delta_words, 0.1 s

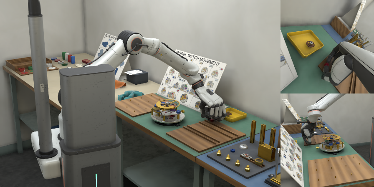R 374 862 1983, 0 100 -1, 82 0 -57, 6, tips 25 47 153, 26 86 155, 9 61 103, -14 57 92, -30 55 83. Base. Camera 872, 0 34 94, 100 0 0

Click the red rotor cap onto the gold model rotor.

R right 0 open 3t499500502i499499502m500501503r500500502l500500502
